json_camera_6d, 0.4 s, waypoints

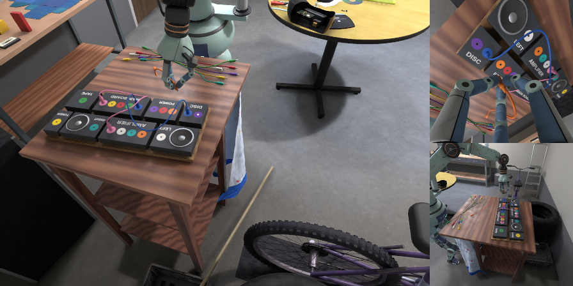R -119 -174 743, -16 68 71, -99 -7 -15, 7, tips 0 -13 145, 9 5 145, -10 5 145. Base. Camera 1478, -5 -63 -77
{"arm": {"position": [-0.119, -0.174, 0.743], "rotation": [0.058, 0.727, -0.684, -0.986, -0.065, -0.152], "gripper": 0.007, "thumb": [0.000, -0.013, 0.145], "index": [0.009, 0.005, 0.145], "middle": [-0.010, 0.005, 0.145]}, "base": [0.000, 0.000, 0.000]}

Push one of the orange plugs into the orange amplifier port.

{"arm": {"position": [-0.184, -0.119, 0.722], "rotation": [0.303, 0.720, -0.624, -0.896, -0.009, -0.445], "gripper": 0.000, "thumb": [0.000, -0.003, 0.140], "index": [-0.010, -0.002, 0.133], "middle": [0.009, -0.002, 0.134]}, "base": [0.000, 0.000, 0.000]}
